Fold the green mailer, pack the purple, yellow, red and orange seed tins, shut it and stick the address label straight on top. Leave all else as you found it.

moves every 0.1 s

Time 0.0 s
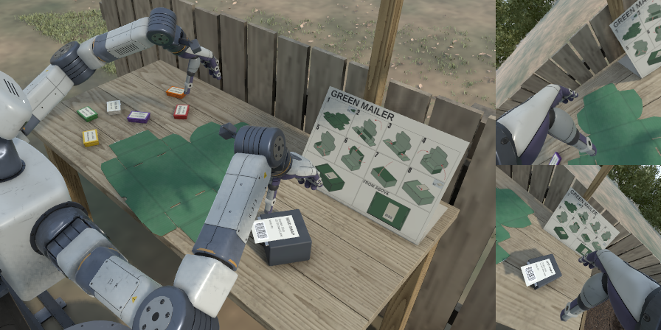C540 R520671425500600500568500573096t515488623i521606624m504606625r487607622l472604602e474653336 L466667538500600500432500427096t515512623i521394624m504394625r487393622l472396602e376653540

hold
R500499500 L500499500
R500495500e500495500 L500495500e500495500
R500489500e500489500 L500489500e500489500
R500484500e500484500 L500484500e500483500
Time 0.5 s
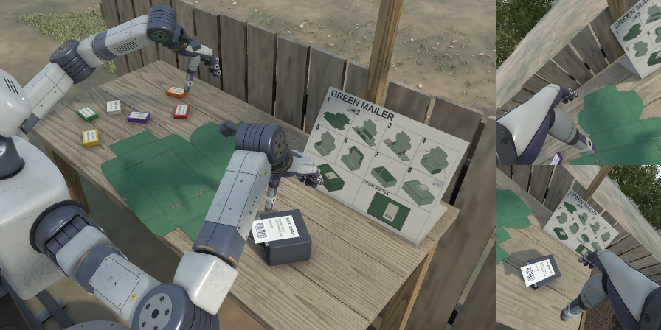C540 R520668425500600500568500573096t515488623i521606624m504606625r487607622l472604602e474650336 L466664538500600500432500427096t515512623i521394624m504394625r487393622l472396602e376651540

R500480500e500480500 L500480500e500480500
R500475500e499476500 L500475500e501477499
R500474500e499475501 L500475500e501477499
R500476500e499476501 L500476500e501478499
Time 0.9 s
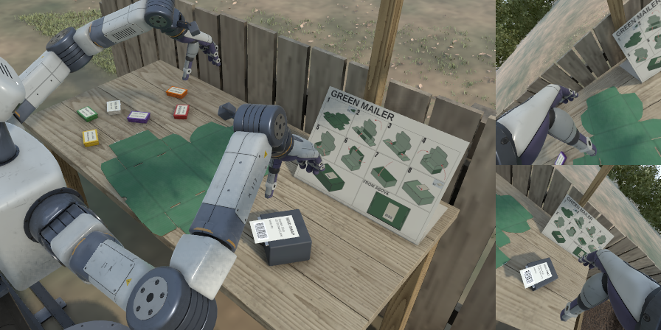C540 R520658425500600500568500573096t515488623i521606624m504606625r487607622l472604602e474640337 L466654538500600500432500427096t515512623i521394624m504394625r487393622l472396602e376641540

R500481500e500480500 L500480500e500480500
R500481500e500481500 L500480500e500480500
R500481500e500481500 L500481500e500481500
R500481500e500481500 L500481500e500481500
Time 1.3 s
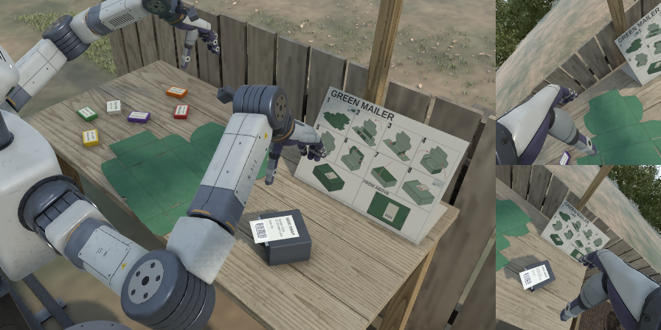C540 R520650425500600500568500573096t515488623i521606624m504606625r487607622l472604602e474632337 L466646538500600500432500427096t515512623i521394624m504394625r487393622l472396602e376633540

R500482500e501482500 L500482500e500481500
R500480500e500480500 L500480500e500480500
R500480500e500480500 L500480500e500480500
R500481500e500481500 L500481500e500480500
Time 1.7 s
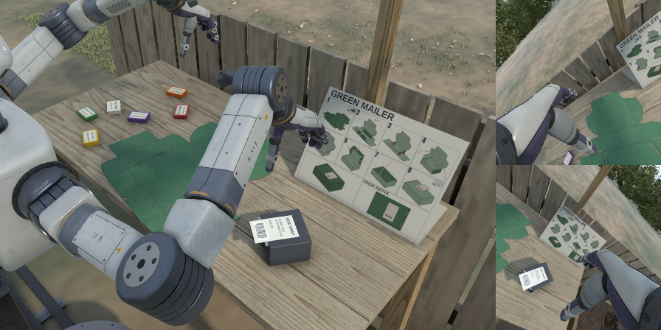C540 R520641425500600500568500573096t515488623i521606624m504606625r487607622l472604602e474623337 L466637538500600500432500427096t515512623i521394624m504394625r487393622l472396602e376624540

R500482500e500482500 L500482500e500481500
R500482500e500482500 L500482500e500482500
R500481500e500481500 L500481500e500482500
R500482500e500481500 L500482500e500482500
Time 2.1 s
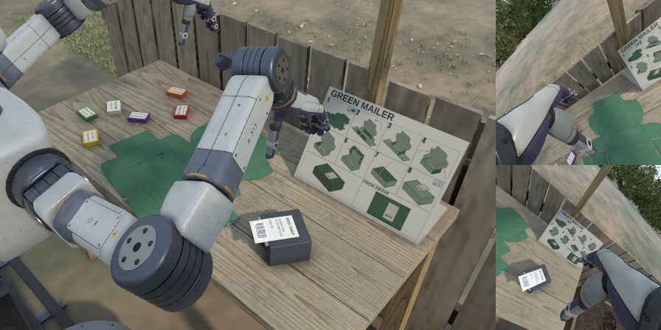C540 R520633425500600500568500573096t515488623i521606624m504606625r487607622l472604602e474615337 L466629538500600500432500427096t515512623i521394624m504394625r487393622l472396602e376616540

R500482500e500481500 L500482500e500481500
R500482500e501482500 L500482500e500481500
R500481500e501481500 L500481500e500481500
R500480500e500481500 L500481500e500481500
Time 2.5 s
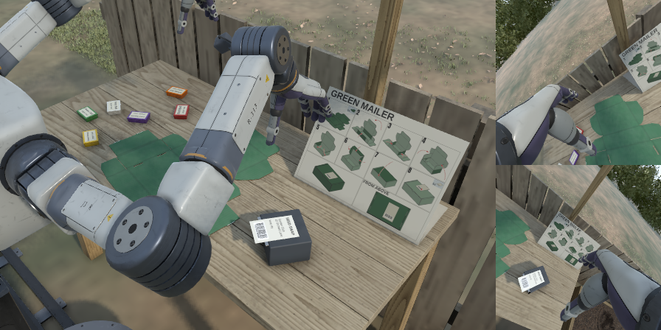C540 R520625425500600500568500573096t515488623i521606624m504606625r487607622l472604602e474607337 L466621538500600500432500427096t515512623i521394624m504394625r487393622l472396602e376608540

R500481500e500481500 L500481500e500481500
R500482500e500482500 L500482500e500481501
R500485500e501484499 L500485500e499482502
R500490500e502489499 L500490500e499487502
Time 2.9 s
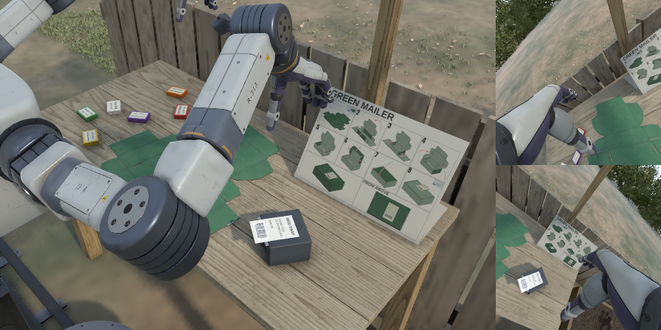C540 R520618425500600500568500573096t515488623i521606624m504606625r487607622l472604602e474600336 L466614538500600500432500427096t515512623i521394624m504394625r487393622l472396602e376600540

L500495500
R500499500
hold
hold
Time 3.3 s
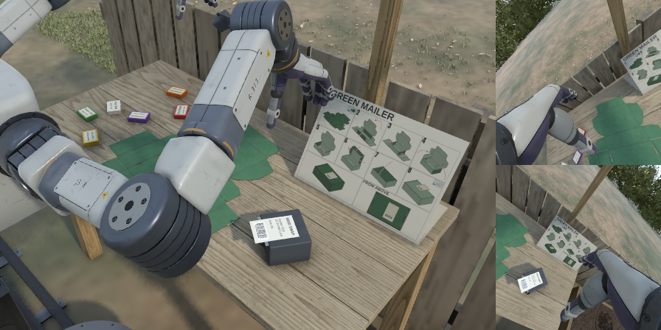C540 R520617425500600500568500573096t515488623i521606624m504606625r487607622l472604602e474599336 L466613538500600500432500427096t515512623i521394624m504394625r487393622l472396602e376599540

hold
R500499500
B500507492
B500521475
B500535459
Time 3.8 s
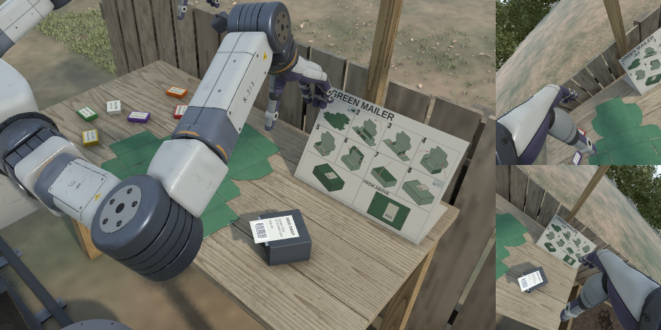C540 R519617422499600500571500571096t515488623i521606624m504606625r487607622l472604602e469599335 L468613536500600500430500429096t515512623i521394624m504394625r487393622l472396602e377599542

B499542451
B497539454
B497527468
B499512486
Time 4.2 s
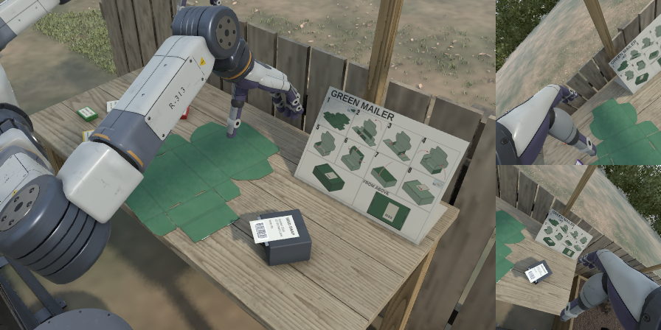C540 R503616415501600500579500561096t515488623i521606624m504606625r487607622l472604602e445599333 L468612534500600500421500439096t515512623i521394624m504394625r487393622l472396602e381599550

hold
hold
hold
hold
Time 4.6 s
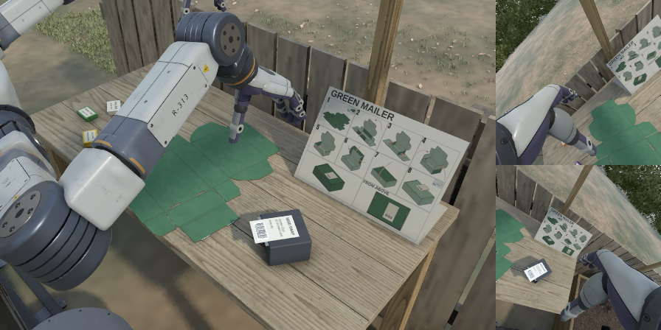C540 R506617413500600500579500561096t515488623i521606624m504606625r487607622l472604602e445599333 L471613532500600500421500439096t515512623i521394624m504394625r487393622l472396602e381599550

hold
hold
hold
hold
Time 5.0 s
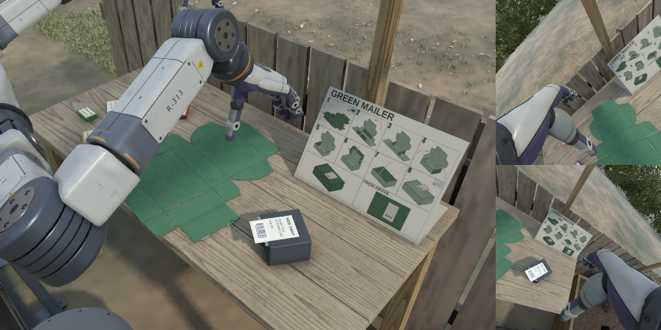C540 R504616414500600500579500561096t515488623i521606624m504606625r487607622l472604602e445598333 L469612533500600500421500439096t515512623i521394624m504394625r487393622l472396602e381599550

hold
hold
R499501501
R501507500
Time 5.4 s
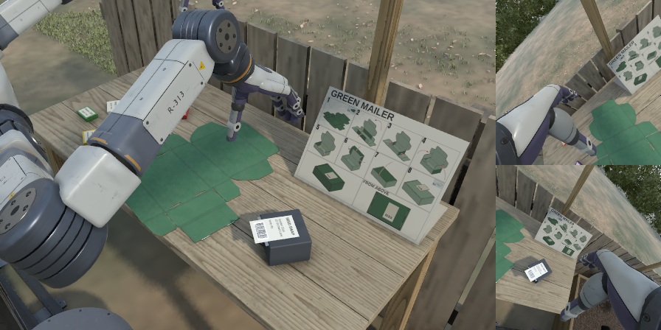C540 R504617414500600500579500561096t515488623i521606624m504606625r487607622l472604602e445599333 L469612533500600500421500439096t515512623i521394624m504394625r487393622l472396602e381599550

R503516499499500501500
R505527499498500503500
R505538500497499503500e510522501
R503548502496499504500e513533501
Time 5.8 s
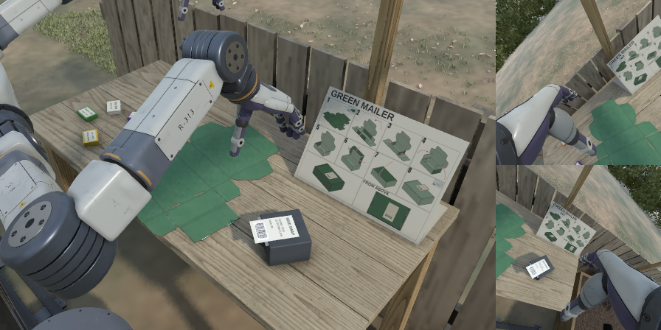C540 R506628413497600497579504561096t515488623i521606624m504606625r487607622l472604602e448605333 L470612533500600500421500439096t515512623i521394624m504394625r487393622l472396602e381599550

R500555506496498504500
R496563511496496504500e515544505
R491565517496495503500e514549508
R484567524496493503500e514552513
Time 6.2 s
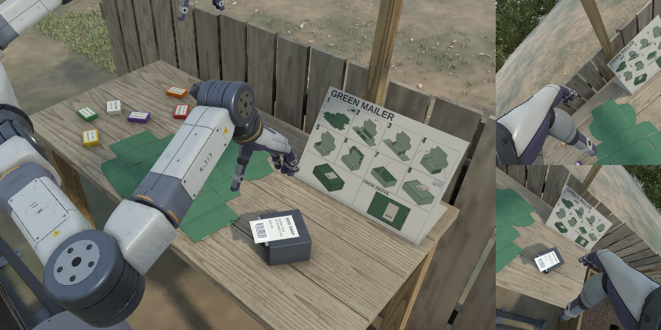C540 R504653417491599491575512565096t515488623i521606624m504606625r487607622l472604602e454624335 L470612533500600500421500439096t515512623i521394624m504394625r487393622l472396602e381599550

R476567531497491503500
R470563538498489502500
R463558544499488500500
R457550549501487499500
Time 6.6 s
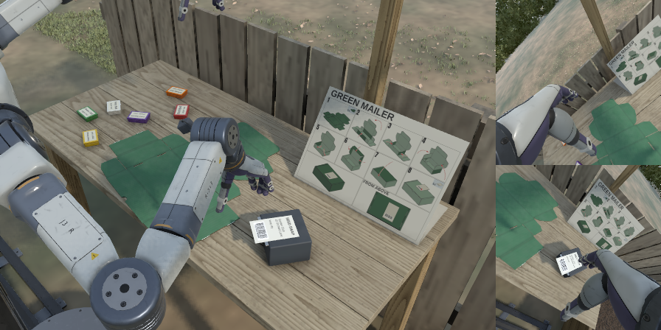C540 R492680433490599486564517575096t515488623i521606624m504606625r487607622l472604602e458647344 L470612533500600500421500439096t515512623i521394624m504394625r487393622l472396602e381598550

R452540551503487499500
R450531551504487498500e501549536
R448522549505487497500e498545537
R448513547507487497500e496539537
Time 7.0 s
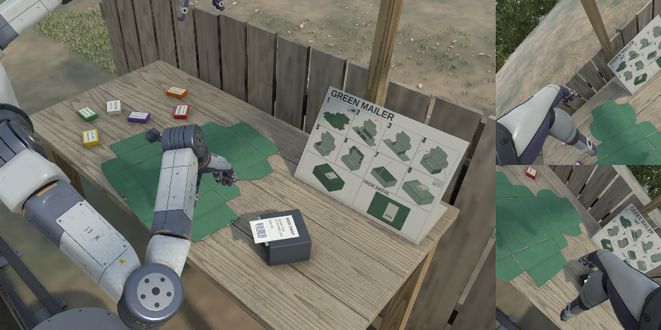C540 R471695455496599490549511587096t515488623i521606624m504606625r487607622l472604602e459668359 L470612533500600500421500439096t515512623i521394624m504394625r487393622l472396602e381599550

R451505542508488497500e495532534
R454501537508490497500
R460498530507492498500
R468496523507493499500
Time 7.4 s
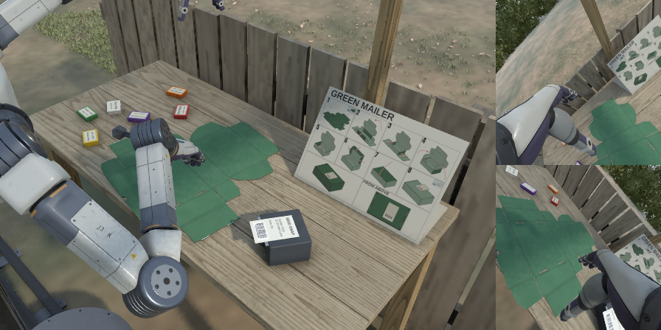C540 R452695472501600501535499594096t515488623i521606624m504606625r487607622l472604602e457680373 L469612533500600500421500439096t515512623i521394624m504394625r487393622l472396602e381599550

R475495517506494499500
R483496511504496499500
R492498505
hold
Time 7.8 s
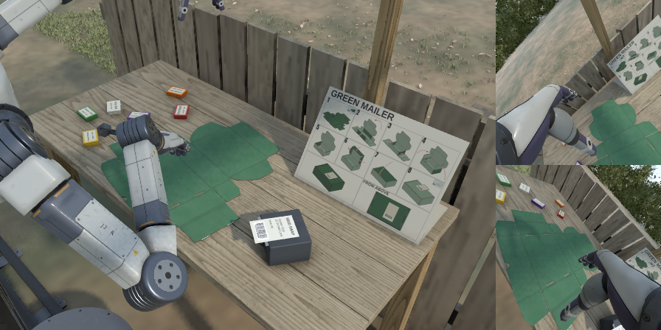C540 R445694477502600507530493595096t515488623i521606624m504606625r487607622l472604602e456683378 L469612533500600500421500439096t515512623i521394624m504394625r487393622l472396602e381599550

R500500500
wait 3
Li498500500m500512501r500507501l500501501
Li496500500m500543488r500533498l502518507
Li495500500m501559464r502562474l505549500
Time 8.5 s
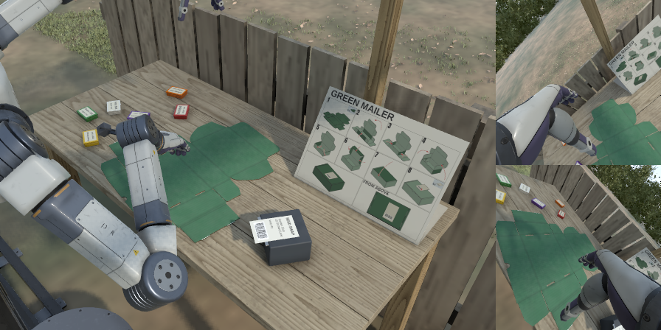C540 R445694477502600507530493595096t515488623i521606624m504606625r487607622l472604602e456683378 L470612533500600500421500439095t515512623i519394624m504410625r487404623l472400604e381599550

Lm502545454r502556453l507563474
Li498500500m502521464r503533451l505545455
Lm501505484r502508471l503517458
Lm500502493l500501479
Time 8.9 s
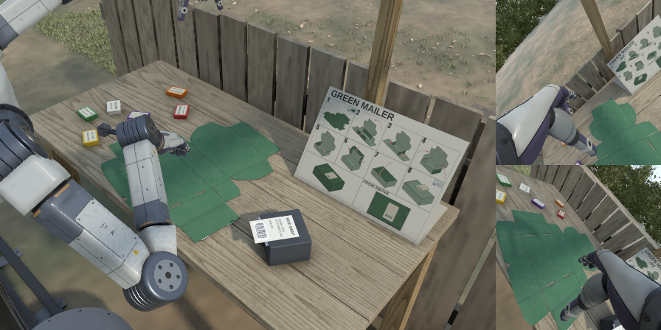C540 R445694477502600507530493595096t515488623i521606624m504606625r487607622l472604602e456683378 L469612533500600500421500439072t515512623i516395624m506456579r490460572l478462567e381599550

Lm500501495l501500496
Rm500499500 Lr500499496l501500497
Ri498500500m500488501r500494501l500499500
Ri496500500m500457488r500467498l502482507 Lr500500498l500500498
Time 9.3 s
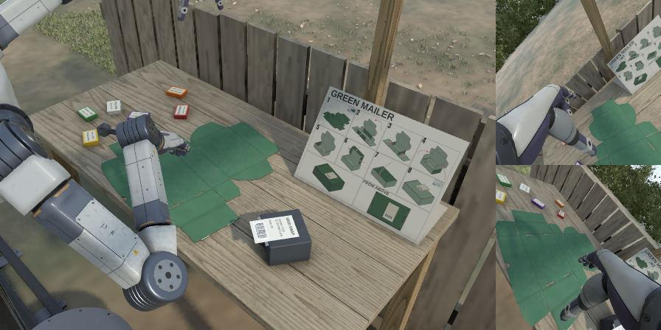C540 R445694477502600507530493595096t515488623i521606624m504604626r487606622l472604602e456683378 L470612533500600500421500439072t515512623i516395624m506457574r490460567l479461560e381599550

Ri495500500m502442464r502438474l505451500 Lr500500499l500500499
Rm502455454r502444453l507437475
Ri498500500m502479464r503467451l505454453
Rr502492471l503482460
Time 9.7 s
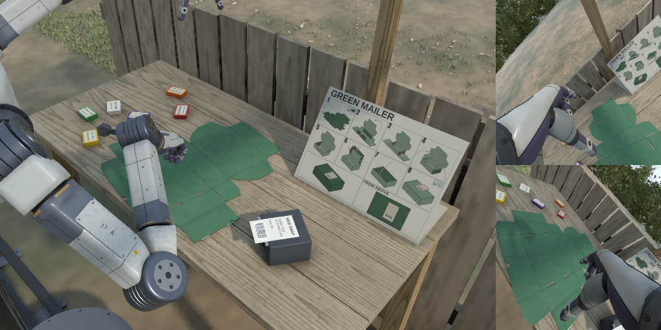C540 R445694477502600507530493595072t515488623i516604624m506546582r490541580l478539582e456683378 L470612533500600500421500439072t515512623i516395624m506457574r490460566l479461559e381599550

Rm500498493l500499479
Rm500499496l501500496
R500503506500497500500t500510501i499490501r500501496l501501496 L494508500t500490501i500510501
R500510517499490500500t500509503i500491503m500500498r500501496 L480524499500502500500t500488501i500511501
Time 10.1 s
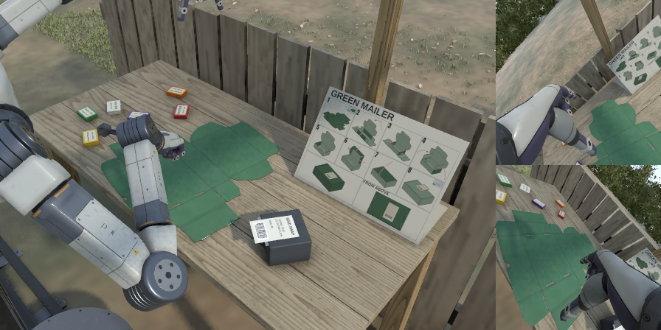C540 R445694478502600507528493596069t515490624i515603625m506543575r490540569l479538562e456683379 L469613533500600500421500439069t515510624i516397625m506457574r490460566l479461559e380599551

R501516526499484500500t500505501i500496501l500501498 L469537500500503499500t500487501i500513501
R501518530499481500500t500504501i500497501 L465541502500503499500t500490497i499513490
R501519530499481499500t501521501i501478501m500500498r500500498l500500498 L465542501500502499500t500489491i500514485
R501518528499482499500t502540499i502462498m500500497r500500497 L467541498500502500500t501487483i501512483e469522520
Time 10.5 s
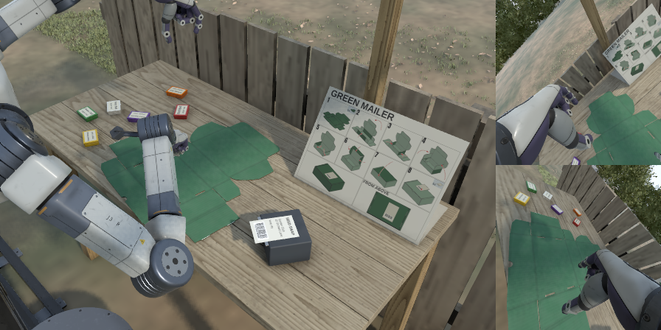C540 R445702490501600505502495600052t515500626i515591628m506544574r490540566l479539559e458683387 L455630533502600501418502442042t515494622i515417617m506457574r490460566l479461559e369611562

R501518527499482500500t500497499i500508498m500500501r499500500l500500501 L467541497501503500500t500490485i501510490
R501518528499482500500t499491499i499515499m500500502r500500501l500500501 L466541498500503500500t501489490i501509496
R501518529498482500500t499477498i499524498r500500502 L466541500500503500500t500491496i500505499
R501518530498482500500 L466542500500503500500t500497499i500503500
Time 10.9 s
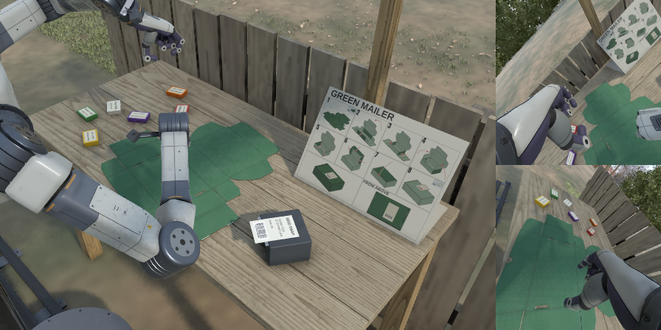C540 R446710501500600502476498597048t515505625i515591627m506544574r490540566l479539559e460682399 L441648532503600501416503446022t517480607i517428607m506457574r490460566l479461559e355620569

R501519529499482500500 L465542499500503500500t500498500
R501521528500482500500 L466540499500503499500t500499500
R501525525499484499500 L467541498501503499500t501500500e463517505
R501531518499488499500 L467541498t500498499i500504499m500500499r500500499
